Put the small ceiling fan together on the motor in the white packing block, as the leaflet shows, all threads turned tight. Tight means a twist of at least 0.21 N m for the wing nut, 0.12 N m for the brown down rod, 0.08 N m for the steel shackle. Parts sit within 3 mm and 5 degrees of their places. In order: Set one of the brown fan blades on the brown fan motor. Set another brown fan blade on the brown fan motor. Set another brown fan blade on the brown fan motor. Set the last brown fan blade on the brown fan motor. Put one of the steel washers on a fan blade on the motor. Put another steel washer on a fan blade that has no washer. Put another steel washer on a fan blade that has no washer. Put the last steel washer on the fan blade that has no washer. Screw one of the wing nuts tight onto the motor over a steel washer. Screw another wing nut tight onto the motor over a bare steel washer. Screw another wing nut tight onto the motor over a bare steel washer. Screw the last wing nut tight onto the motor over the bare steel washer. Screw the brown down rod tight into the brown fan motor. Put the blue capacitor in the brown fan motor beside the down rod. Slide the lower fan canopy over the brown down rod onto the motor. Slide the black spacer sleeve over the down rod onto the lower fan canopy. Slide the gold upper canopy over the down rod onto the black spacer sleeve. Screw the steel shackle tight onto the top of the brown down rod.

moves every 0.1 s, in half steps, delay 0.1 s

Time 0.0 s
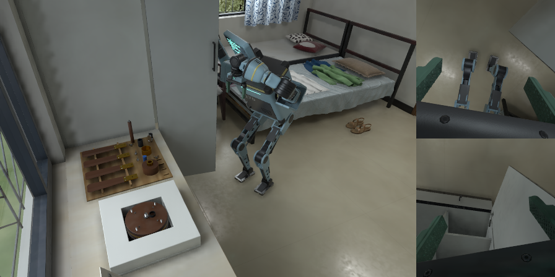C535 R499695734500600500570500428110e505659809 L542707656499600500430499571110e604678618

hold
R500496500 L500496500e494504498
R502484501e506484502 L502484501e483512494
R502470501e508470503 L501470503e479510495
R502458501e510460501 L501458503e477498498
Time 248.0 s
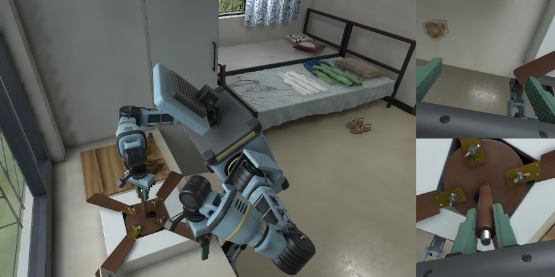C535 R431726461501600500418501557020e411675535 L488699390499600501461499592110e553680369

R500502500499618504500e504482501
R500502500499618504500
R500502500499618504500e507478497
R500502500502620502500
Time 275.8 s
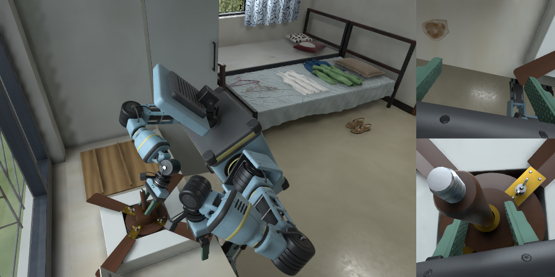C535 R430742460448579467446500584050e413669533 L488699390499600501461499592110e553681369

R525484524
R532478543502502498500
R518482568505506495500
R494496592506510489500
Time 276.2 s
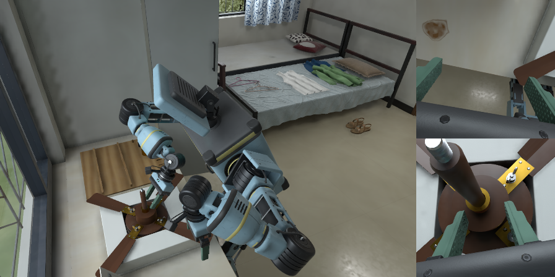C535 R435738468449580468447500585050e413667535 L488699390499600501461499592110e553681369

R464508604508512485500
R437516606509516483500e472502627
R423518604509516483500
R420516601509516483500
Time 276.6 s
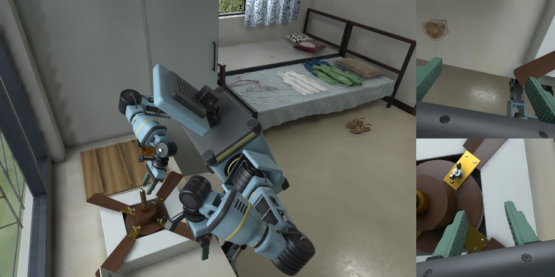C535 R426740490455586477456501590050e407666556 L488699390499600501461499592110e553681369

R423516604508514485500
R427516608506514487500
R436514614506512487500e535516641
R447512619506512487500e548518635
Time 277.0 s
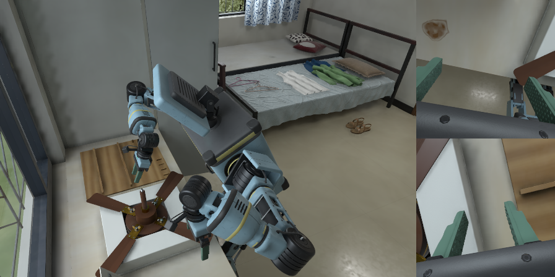C535 R409744513463592486465500594050e408670588 L488699390499600501461499592110e553681369

R459510623504512488500e561528629
R468510627504512488500e572536622
R482512629504512486500e583544616
R494512631504512486500e596548610
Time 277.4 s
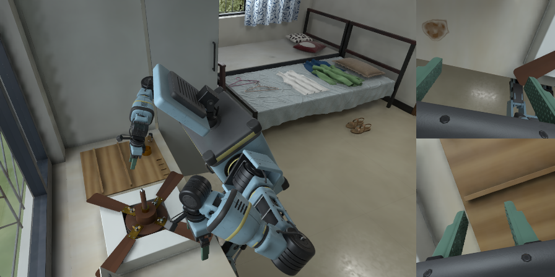C535 R401746541471595492473500596050e422676617 L488699390499600501461499592110e553681369

R507512628504512486500
R517514628504512486500
R519514628504514484500
R511514627504514484500
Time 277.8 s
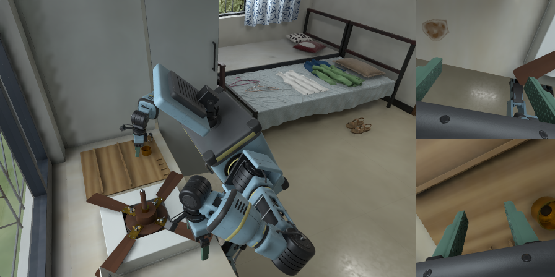C535 R403749570481598496482501598050e444689639 L488699390499600501461499592110e553681369

R495514627503514482500
R477514626503514482500
R468516618502514484500
R467518608504512486500
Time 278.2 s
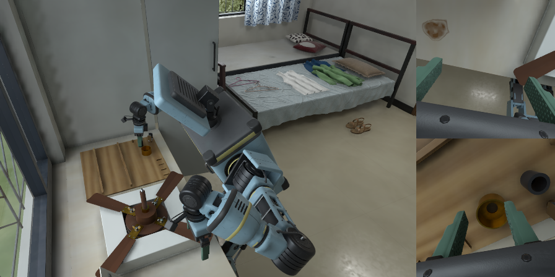C535 R401752597493600498493501600050e463697646 L488699390499600501461499592110e553681369

R475516583504510488500e504504501
R484512550501506494500
R490508523
R497504508502502500500
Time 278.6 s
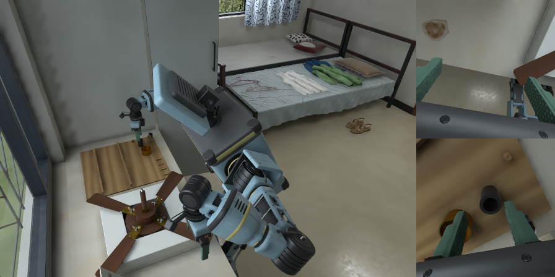C535 R396756613500600499499501600050e465698647 L488699390499600501461499592110e553680369

hold
hold
R500506500
R500512500500498500497
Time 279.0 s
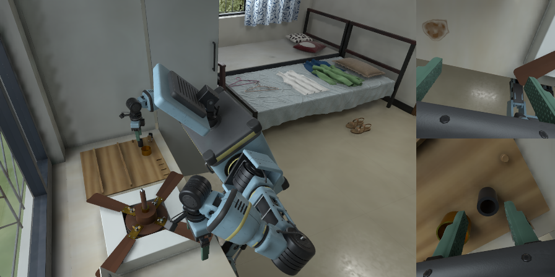C535 R396756613500600500500500600050e465698647 L488699390499600501461499592110e553680369

R500520502
R502526502
R502526502
R500522502
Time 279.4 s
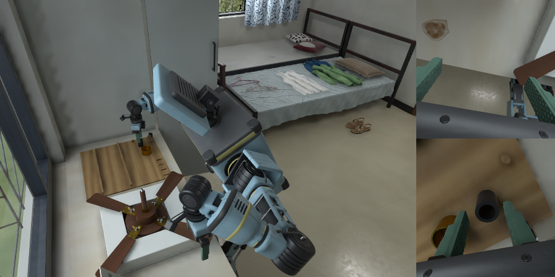C535 R396761614500600500499500600047e465698647 L488699390499600501461499592110e553680369

R500514500
R500508500
hold
hold
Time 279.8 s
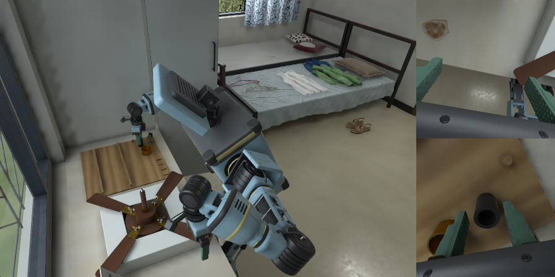C535 R396763614500600500499500600047e465698647 L488699390499600501461499592110e553680369

R500500500500500500473
hold
hold
hold
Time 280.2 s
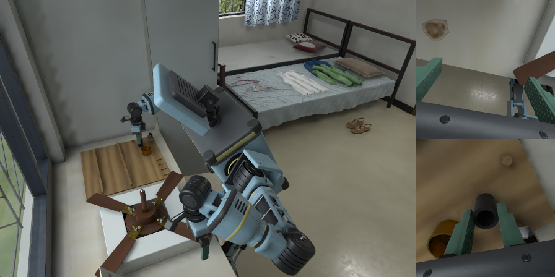C535 R396763614500600500499500600030e465698647 L488699390499600501461499592110e553680369

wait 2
R503486494
R504470486502502500500
R509452465
R515438442500500500500
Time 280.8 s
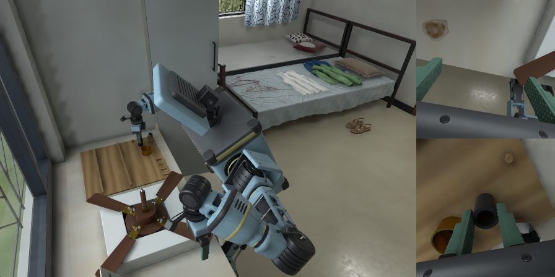C535 R397760613500600501499499600030e465697647 L488699390499600501461499592110e553680369

R521438418e477494494
R523446400500498500500e457488487
R525452391
R525456389
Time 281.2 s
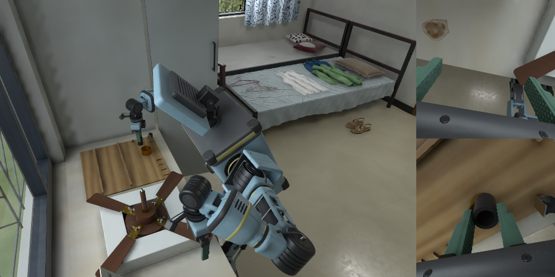C535 R401748595499600501499499600030e459696645 L488699390499600501461499592110e553681369

R527460389
R528460387
R527462389500498500500
R525460389e417440433
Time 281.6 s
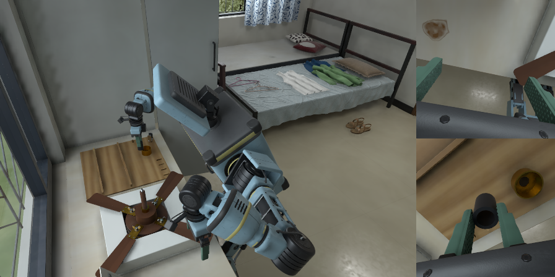C535 R407738571500600501499499600030e443687638 L488699390499600500461499592110e553681369

R526460387e421434423
R526458387e426436414
R525460389e434440403
R524460386500498500500e441440398
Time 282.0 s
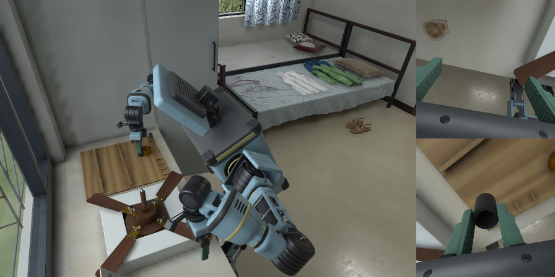C535 R412729546500600501498499600030e425673621 L488699390499600501461499592110e553681369

R524460386e450446389
R526458387e462448389
R526460387e473454387
R526460387e483456384
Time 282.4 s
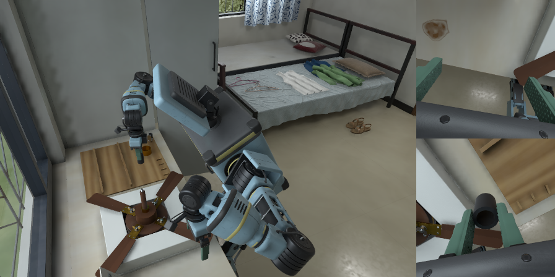C535 R418720520500600501497499600030e414661597 L488699390499600500461499592110e553681369

R526460387500498500500e491464385
R526460387e501466387
R525460389498498502500e509472388
R526460387e517476389
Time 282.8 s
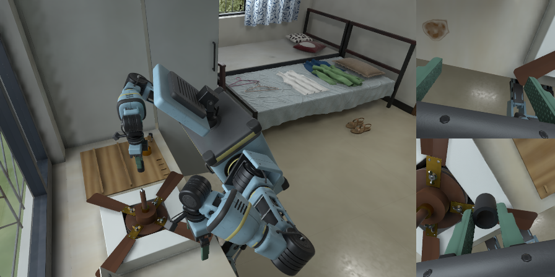C535 R424711495500600501496499600030e412652571 L488699390499600500461499592110e553681369

R525464389e523484390
R523470390e529490393
R520484410500498500500e527496413
R516496434e522502437
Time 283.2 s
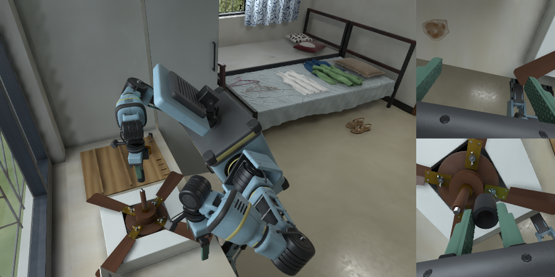C535 R429703471500600501495499600030e417648546 L488699390499600500461499592110e553681369

R507506465e511504465
R502508486
R498506498
hold
